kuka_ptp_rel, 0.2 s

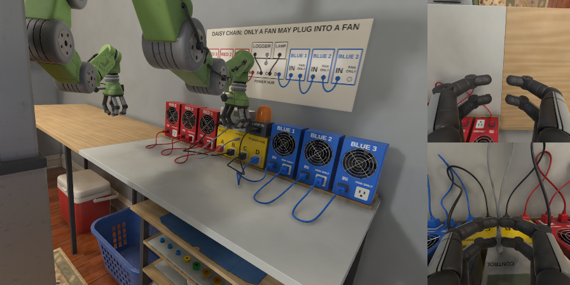R joints -18 34 25 49 127 140 55, 609 -27 152, -2 0 -100, 2 100 0, 0, tips 19 -7 131, 18 7 131, -18 10 129, -18 -11 130. L joints 44 -27 76 64 130 140 -6, 369 455 138, 8 0 -100, 0 100 0, 22, tips 18 19 131, 18 -19 131, -18 -19 131, -18 19 131. Torso joints 768. Base. Camera -180 -584 344, 74 62 -26, 65 -75 9

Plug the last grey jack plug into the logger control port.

R: PTP_REL {A1 0.12, A2 1.09, A3 -0.91, A4 -0.57, A5 0.56, A6 -0.76, A7 0.44}
